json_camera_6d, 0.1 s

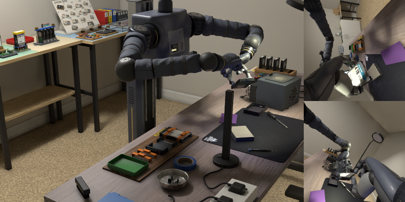R 338 -123 1795, 36 56 75, 63 -74 25, 5, tips 18 33 106, 18 61 108, 6 44 75, -10 40 66, -22 39 60. L 402 -84 1900, 19 88 -44, 97 -9 23, 63, tips 16 -8 125, 24 -86 125, 6 -86 125, -10 -43 56, -22 -42 51. Base. Camera 798, -1 -93 -36
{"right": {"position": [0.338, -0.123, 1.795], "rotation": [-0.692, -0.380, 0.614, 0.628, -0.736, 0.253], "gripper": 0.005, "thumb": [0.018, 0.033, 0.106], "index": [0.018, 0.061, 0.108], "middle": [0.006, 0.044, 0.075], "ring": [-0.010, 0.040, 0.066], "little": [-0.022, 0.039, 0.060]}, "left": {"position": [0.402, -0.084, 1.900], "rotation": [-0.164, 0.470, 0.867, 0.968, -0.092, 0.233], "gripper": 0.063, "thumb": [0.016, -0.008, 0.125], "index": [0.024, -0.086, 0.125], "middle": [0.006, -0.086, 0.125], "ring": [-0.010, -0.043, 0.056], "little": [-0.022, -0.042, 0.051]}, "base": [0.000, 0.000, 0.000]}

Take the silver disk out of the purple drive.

{"right": {"position": [0.333, -0.135, 1.787], "rotation": [-0.743, -0.324, 0.586, 0.574, -0.759, 0.308], "gripper": 0.005, "thumb": [0.018, 0.033, 0.106], "index": [0.018, 0.061, 0.107], "middle": [0.006, 0.044, 0.074], "ring": [-0.010, 0.040, 0.065], "little": [-0.021, 0.039, 0.060]}, "left": {"position": [0.394, -0.088, 1.891], "rotation": [-0.010, 0.520, 0.854, 1.000, -0.015, 0.021], "gripper": 0.048, "thumb": [0.018, -0.058, 0.110], "index": [0.022, -0.062, 0.122], "middle": [0.005, -0.060, 0.118], "ring": [-0.010, -0.043, 0.056], "little": [-0.022, -0.042, 0.051]}, "base": [0.000, 0.000, 0.000]}
